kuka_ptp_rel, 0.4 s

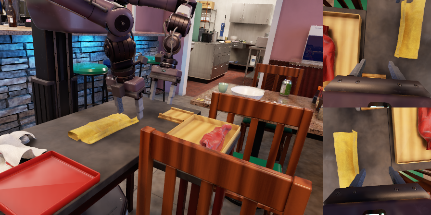R joints 83 46 -107 112 -58 -6 -118, 405 -107 114, 0 26 -96, 100 0 0, 68. L joints 81 42 -104 111 -60 -8 -114, 406 81 114, 1 -26 -97, -100 -1 -1, 68. Torso joints 810. Base. Camera 832 -661 379, -46 82 -33, 85 51 8

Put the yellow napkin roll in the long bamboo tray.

R: PTP_REL {A1 -2.60, A2 10.46, A3 -2.76, A4 11.08, A5 2.31, A6 -6.29, A7 -2.23}
L: PTP_REL {A1 -3.71, A2 -1.21, A3 -1.30, A4 9.03, A5 0.70, A6 -8.80, A7 7.61}
